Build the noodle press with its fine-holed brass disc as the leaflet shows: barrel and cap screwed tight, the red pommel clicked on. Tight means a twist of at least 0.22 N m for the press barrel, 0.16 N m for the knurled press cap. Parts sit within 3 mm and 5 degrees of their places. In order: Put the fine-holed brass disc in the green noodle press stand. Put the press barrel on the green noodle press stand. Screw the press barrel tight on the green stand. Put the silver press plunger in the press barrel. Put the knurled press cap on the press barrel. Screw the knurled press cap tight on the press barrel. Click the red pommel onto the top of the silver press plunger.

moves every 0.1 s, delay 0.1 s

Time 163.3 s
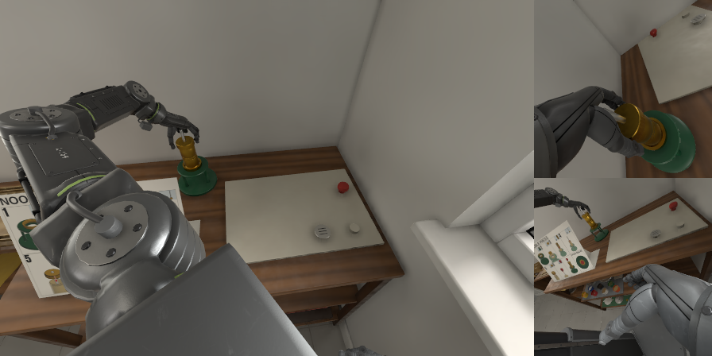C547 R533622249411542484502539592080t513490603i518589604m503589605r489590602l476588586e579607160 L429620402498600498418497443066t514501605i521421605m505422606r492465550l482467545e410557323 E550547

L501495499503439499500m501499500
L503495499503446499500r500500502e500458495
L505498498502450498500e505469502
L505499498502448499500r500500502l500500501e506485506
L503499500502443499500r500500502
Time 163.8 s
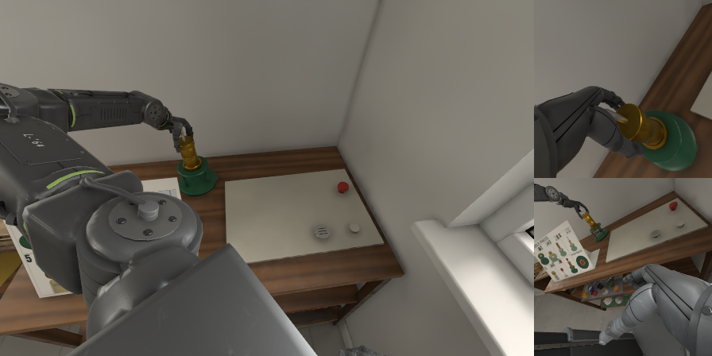C547 R532622249411542484502539592080t513490603i518589604m503589605r489590602l476588586e579607160 L428619402498600498478498403067t513501605i520420605m506421606r492466553l482468549e405543316 E550547

L501498501503438500500
L499497502503436501500
L499497501502442501500
L499497500501452502500
L500498499501469502500
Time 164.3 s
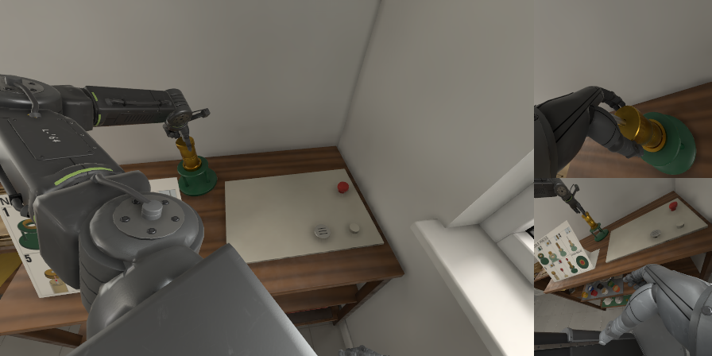C547 R532622249411543484502539592080t513490603i518589604m503589605r489590602l476588586e579607160 L429619403501600499562499421067t513501605i520420605m506421606r492466555l482468550e409544322 E550547

hold
L499499497500493501500
hold
L500499498
hold
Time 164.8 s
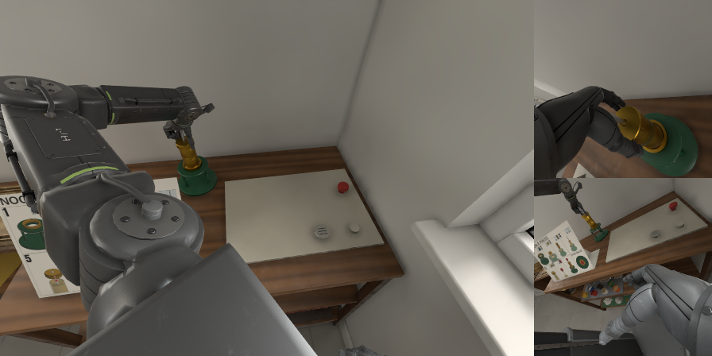C547 R532622249411542484502539592080t513490603i518589604m503589605r489590602l476588586e579607160 L429619402500600500576500435067t513501605i520420605m506421606r492466555l482468550e412547325 E550547

Lt500496500i500505500m500504500
L500500499500501500500
Li500505500m500505500
L500499498500502500500t500497500i500505500m500505500
L500499498500503500500t500497500i500505500m500505500
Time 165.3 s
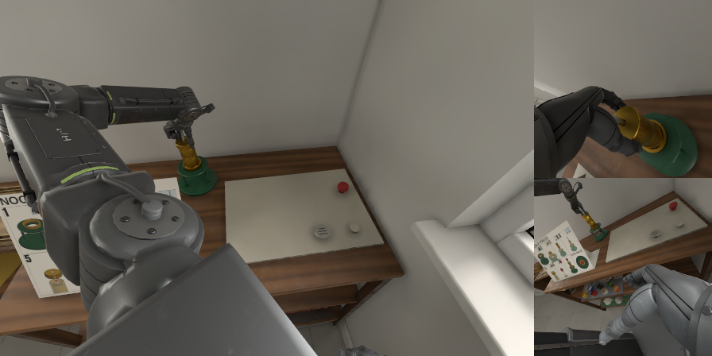C547 R532622249411542484502539592080t513490603i518589604m503589605r489590602l476588586e579607160 L429619403500600500576500435058t513497605i520426605m506426606r492466555l482468550e412547326 E550547

L500499498500504500500t500497500i500505500m500505500
L500499498500506500500i500502500m500502499
L500499498500511500500t500488500i500506500m500506499r500500499l501499498
L501498498500519499500t500479498i500510499m500510498r500500497
L500498498500529499500t500477498i499511499m500511498
